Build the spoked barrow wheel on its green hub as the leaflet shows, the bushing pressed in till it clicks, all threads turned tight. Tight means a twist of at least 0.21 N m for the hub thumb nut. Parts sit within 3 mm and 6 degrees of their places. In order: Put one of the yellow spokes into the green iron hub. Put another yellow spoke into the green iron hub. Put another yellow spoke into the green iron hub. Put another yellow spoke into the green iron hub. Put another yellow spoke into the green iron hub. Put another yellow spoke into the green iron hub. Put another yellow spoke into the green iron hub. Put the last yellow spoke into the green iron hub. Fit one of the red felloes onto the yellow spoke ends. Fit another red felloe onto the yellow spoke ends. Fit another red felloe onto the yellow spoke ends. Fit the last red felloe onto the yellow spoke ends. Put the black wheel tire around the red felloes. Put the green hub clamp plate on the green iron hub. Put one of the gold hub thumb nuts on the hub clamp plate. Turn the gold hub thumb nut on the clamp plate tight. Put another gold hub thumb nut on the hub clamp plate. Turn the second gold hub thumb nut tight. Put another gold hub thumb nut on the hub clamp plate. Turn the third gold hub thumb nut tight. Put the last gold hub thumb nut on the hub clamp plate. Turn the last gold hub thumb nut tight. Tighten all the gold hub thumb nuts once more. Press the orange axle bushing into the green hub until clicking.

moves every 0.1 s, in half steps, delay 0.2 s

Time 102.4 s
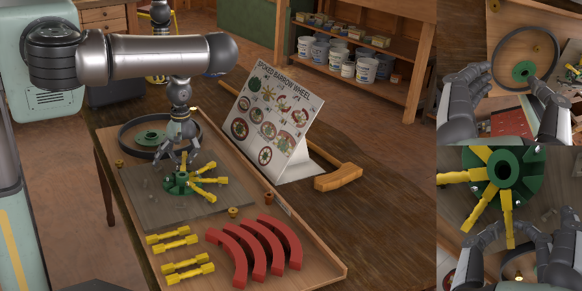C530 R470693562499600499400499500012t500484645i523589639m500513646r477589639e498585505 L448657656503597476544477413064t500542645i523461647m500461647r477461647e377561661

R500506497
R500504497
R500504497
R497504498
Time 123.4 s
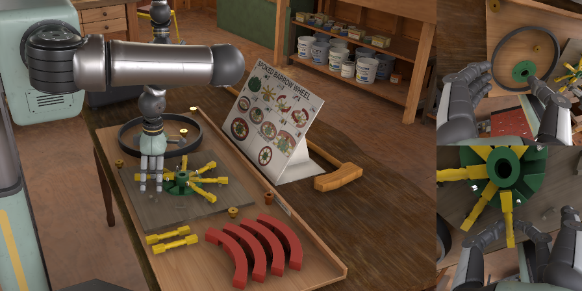C530 R450692542493600499500499400011t500484645i523590639m500513646r477596635e502589496 L448657656503597476544477413064t500542645i523461647m500461647r477461647e377561661

R500504500
R500504500
R500504497
R499506494
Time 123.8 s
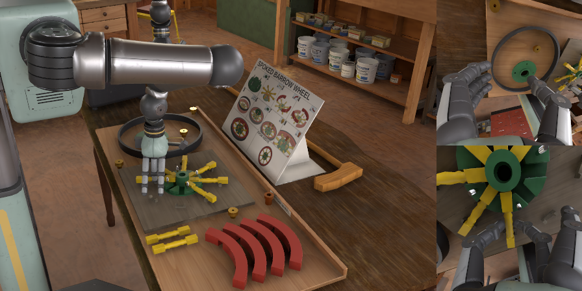C530 R451694542494600499500499400011t500484645i523590639m500513646r477596635e501590496 L448657656503597476544477413064t500542645i523461647m500461647r477461647e377561661

R500506497
R501508498
hold
R502500497
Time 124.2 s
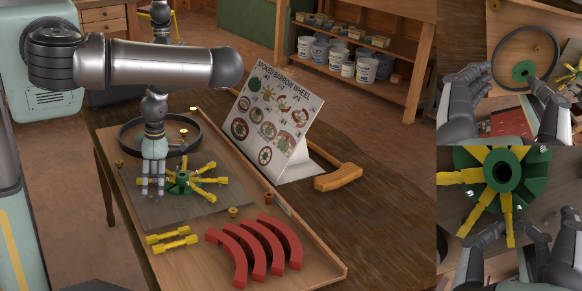C530 R451696542494600499500499400011t500484645i523590639m500513646r477596635e501591496 L448657656503597476544477413064t500542645i523461647m500461647r477461647e377561661

hold
R501500498
hold
hold
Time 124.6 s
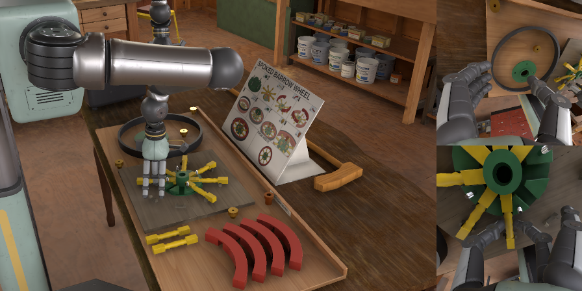C530 R451696542494600499500499400012t500484645i523590639m500513646r477596635e501591496 L448657656503597476544477413064t500542645i523461647m500461647r477461647e377561661

Rt500501499m500498499
R500498497t500499500m500499500
R500496497m500501500
R500492497t500499500
R500488497t500499500m500501500
R498482499t500498500m500502500
R498474499t500497500i500505496m500504500r500503497
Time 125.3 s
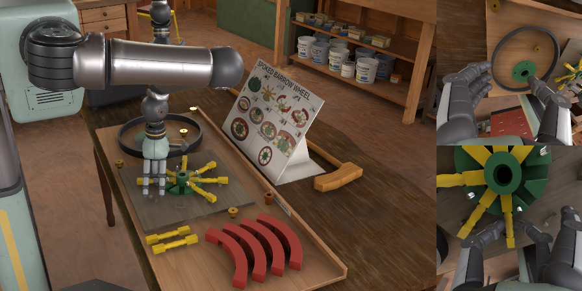C530 R451695542494600499500499400014t500483645i523590639m500514646r477596635e502590495 L448657656503597476544477413064t500542645i523461647m500461647r477461647e377561661

R499470494i500509494r500505496
R503472482499498502500i500510493r500506495
R509476467499496502500i500508494
R516476440499490502500r500502498
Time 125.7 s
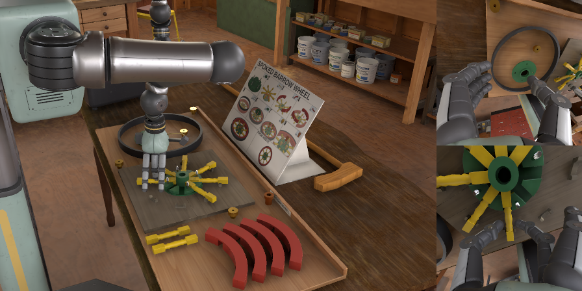C530 R452689540493600498501498400020t500480645i523598633m500518646r477600632e503586494 L448657656503597476544477413064t500542645i523461647m500461647r477461647e377561661

R525478413500486503500i500502498
R532488390499482504500r500501499
R535496378499480504500r500503497e508478368
R534500372499478504500i500503498
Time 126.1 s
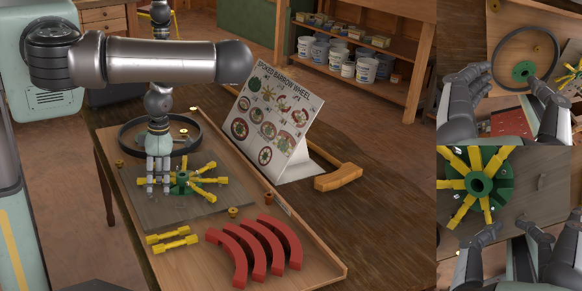C530 R457685523492600498511499401021t500480645i523601631m500518646r477600632e507582475 L448657656503597476544477413064t500542645i523461647m500461647r477461647e377561661

R535500375499478504500
R536500373499478504500i500502498
R534504379499480504500
R529516393499482504500e439512368
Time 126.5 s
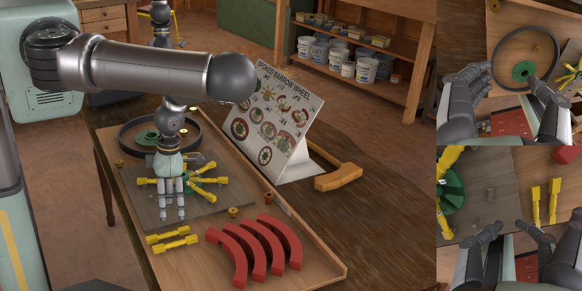C530 R466685496489599497527500404021t500480645i523602629m500518646r477600631e503578441 L448657656503597476544477413064t500542645i523461647m500461647r477461647e377561661

R524528414498484503500e448520404
R515534444499490502500
R510532473500494500500
R503520490e493518493
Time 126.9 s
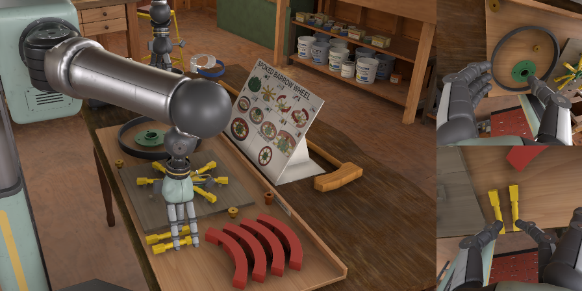C530 R472691477487599496537501407021t500480645i523603629m500518646r477600631e492581419 L448657656503597476544477413064t500542645i523461647m500461647r477461647e377561661

R500508497e493520495
hold
hold
hold
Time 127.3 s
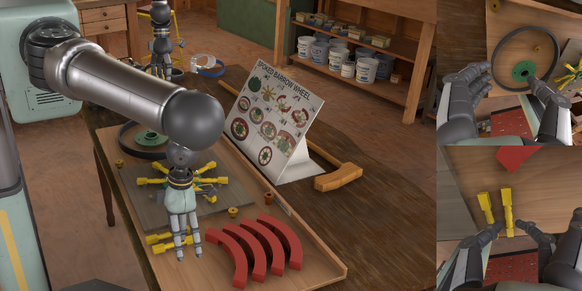C530 R472694476487599495539500408021t500480645i523603629m500518646r477600631e490584417 L448657656503597476544477413064t500542645i523461647m500461647r477461647e377561661

hold
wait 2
R497500500
hold
hold
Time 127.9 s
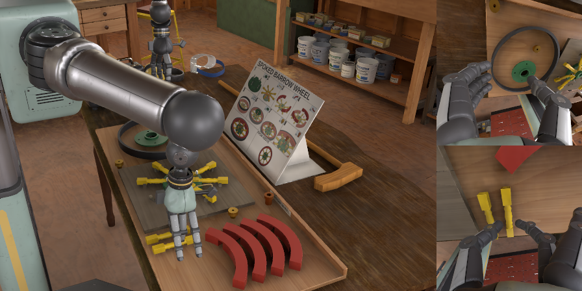C530 R472694476487599495538500408021t500480645i523603629m500518646r477600631e490584417 L448657656503597476544477413064t500542645i523461647m500461647r477461647e377561661

hold
R498512499
R496526499499500502500
R496532499
R498528499
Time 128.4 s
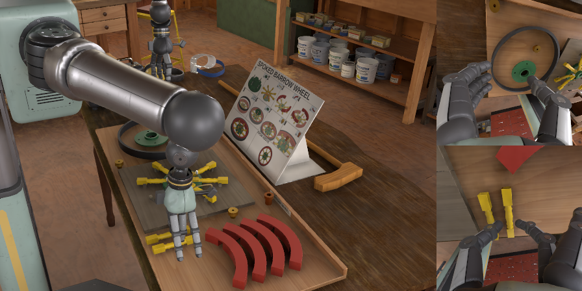C530 R472696476487599495538500408021t500480645i523603629m500518646r477600631e491586418 L448657656503597476544477413064t500542645i523461647m500461647r477461647e377561661

R500516497
R498504499
hold
hold
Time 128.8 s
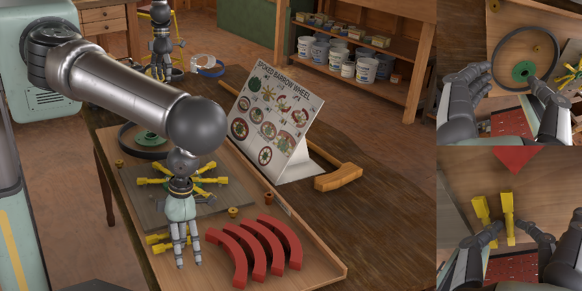C530 R472700476487599495539500408020t500480645i523603629m500518646r477600631e491588419 L448657656503597476544477413064t500542645i523461647m500461647r477461647e377561661

Rt500501500m500499500r500502498
Rt500504500m500496500
hold
R500500497m500496500
Rt500504500m500496500
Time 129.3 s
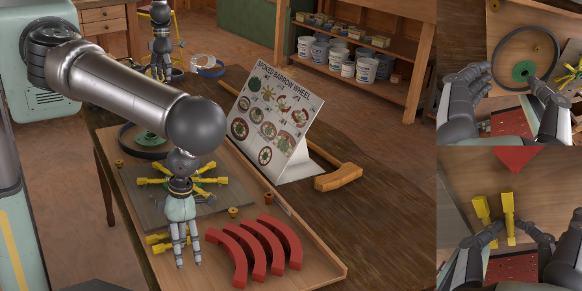C530 R472700476487599495538500408017t500481645i523603629m500516646r477600632e491588419 L448657656503597476544477413064t500542645i523461647m500461647r477461647e377561661

Rt500505500m500496500
hold
Rt500502499i500499501m500497499
Rt500504498i500495504m500495498r500500499
R499502494498500499500i500494505r500498501
Rt500506498i500494505m500494498r500498502
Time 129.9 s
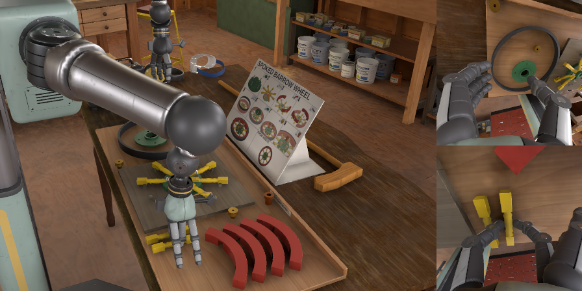C530 R472700476487599495539501408013t500482645i523602630m500513647r477599632e491588419 L448657656503597476544477413064t500542645i523461647m500461647r477461647e377561661

R500500497i500494505r500499501
R500498497i500494505
R500496497
R498490499t500504499i500498501m500495498
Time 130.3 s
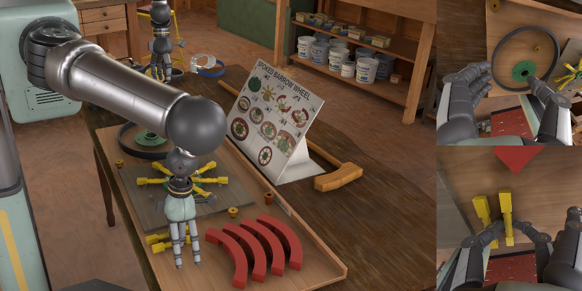C530 R472700476487599494539500408011t500483645i523594636m500512647r477595636e491588419 L448657656503597476544477413064t500542645i523461647m500461647r477461647e377561661

R498476499i500502498
R497460500
R494442513500496500500i500499500
R490432532500492500500
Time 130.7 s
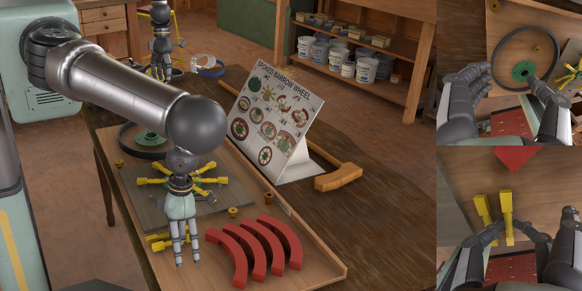C530 R472697476487599494539500408011t500483645i523593637m500512647r477596635e491586418 L449657656503597476544477413064t500542645i523461647m500461647r477461647e377561661

R483440559498486499500e546476570
R476458586498482499500e563484611
R469478606500478500500e563492646
R465492615500474500500e556484667
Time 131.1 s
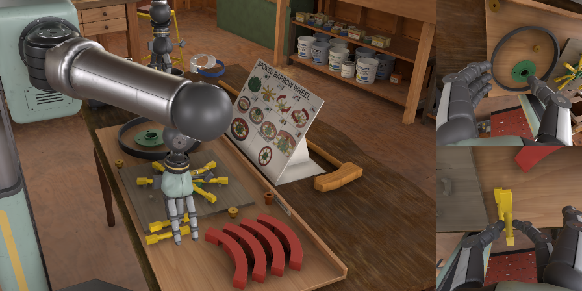C530 R469684486488599493546500411011t500483645i523591638m500512647r477596635e499581432 L448657656503597476544477413064t500542645i523461647m500461647r477461647e377561661

R467500616500474500500e535488675
R465504612500474500500e517500656
R468516600500476500500e501516633
R474528578500482500500
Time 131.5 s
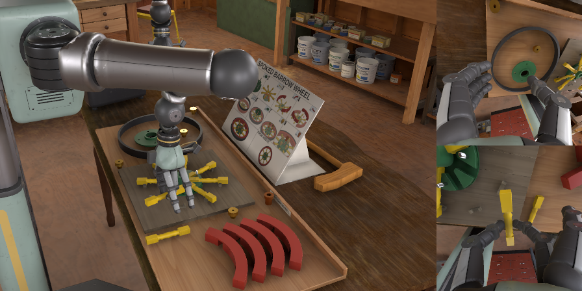C530 R461683511489599491561499421011t500483645i523591638m500512647r477596635e507579468 L449658656503597476544477413064t500542645i523461647m500461647r477461647e377561661

R484538550502488501500
R491538526503494500500
R497526508
R497514500
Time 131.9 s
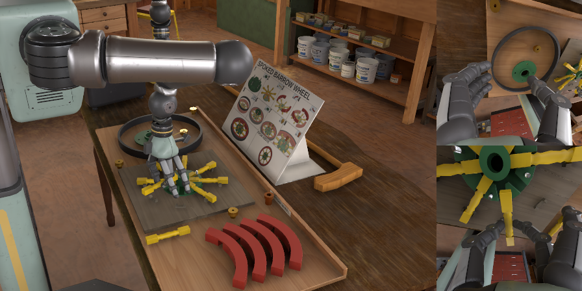C530 R456689526490599489571500429011t500483645i523591638m500512647r477596635e505586484 L448657656503597476544477413064t500542645i523461647m500461647r477461647e377561661

R500506497
hold
R500500497
hold
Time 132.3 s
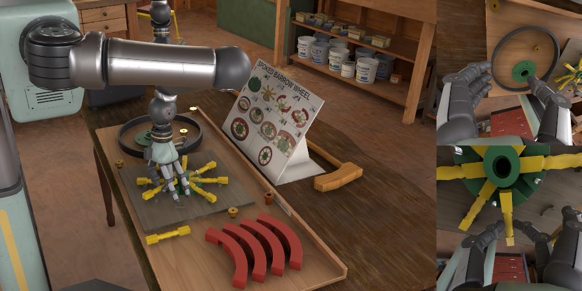C530 R456692527490599490571500429011t500483645i523591638m500512647r477596635e505587484 L448657656503597476544477413064t500542645i523461647m500461647r477461647e377561661

hold
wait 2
R502502501500498500500
R502504504500496500500
R502506501
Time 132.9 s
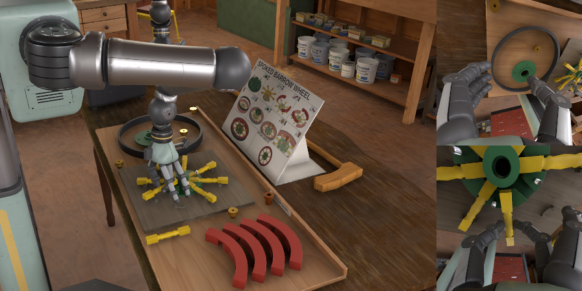C530 R456693527490599490571500430011t500483645i523591638m500512647r477596635e505587485 L448657656503597476544477413064t500542645i523461647m500461647r477461647e377561661

R501506498
R501506498
R500504497
R498504499
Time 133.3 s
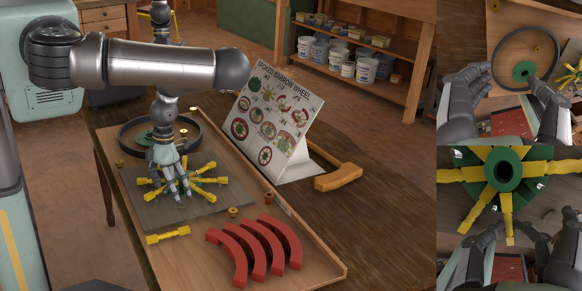C530 R457694528490599490572500431011t500483645i523591638m500512647r477596635e505588485 L448657656503597476544477413064t500542645i523461647m500461647r477461647e377561661

R497504500
R500506500
R501508498
R501506498
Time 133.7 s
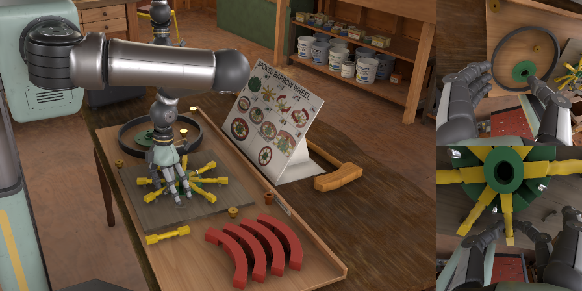C530 R457695528490599490572500431011t500484645i523591638m500513647r477596635e504589486 L448657656503597476544477413064t500542645i523461647m500461647r477461647e377561661

hold
R500500500
hold
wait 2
Rt500502499m500497499
